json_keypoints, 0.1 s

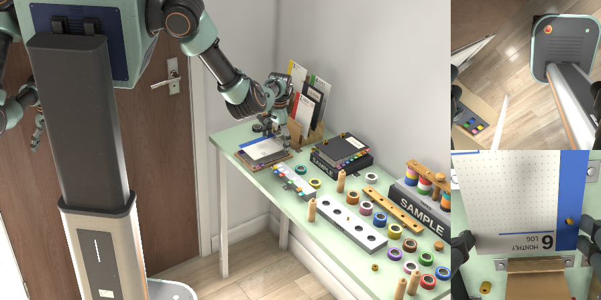R 425 -463 51, 1 1 -100, 75 66 1, 100, tips 0 -59 146, 12 58 148, -12 58 148. L 140 242 139, -1 1 -100, -2 -100 -1, 126, tips 0 75 145, 12 -74 147, -12 -74 147. Base. Camera -1242 -590 1206, 80 15 -58, 17 -98 -2
{"right": {"points": [424.1, -464.1, 171.3, 379.5, -502.6, 50.7, 470.1, -423.7, 51.9], "thumb": [0.0, -59.2, 145.9], "index": [11.5, 58.0, 147.6], "middle": [-11.5, 58.0, 147.5]}, "left": {"points": [140.9, 240.7, 258.6, 138.5, 168.9, 137.9, 141.6, 314.9, 139.4], "thumb": [0.0, 75.1, 145.4], "index": [11.5, -74.1, 146.5], "middle": [-11.5, -74.1, 146.5]}, "base": [0.0, 0.0, 0.000]}

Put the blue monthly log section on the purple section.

{"right": {"points": [423.9, -463.2, 157.6, 385.0, -497.1, 37.2, 464.7, -428.7, 38.0], "thumb": [0.0, -46.3, 147.2], "index": [11.5, 48.5, 148.5], "middle": [-11.5, 48.4, 148.5]}, "left": {"points": [140.7, 240.7, 258.6, 138.4, 168.9, 137.9, 141.5, 315.0, 139.4]}}
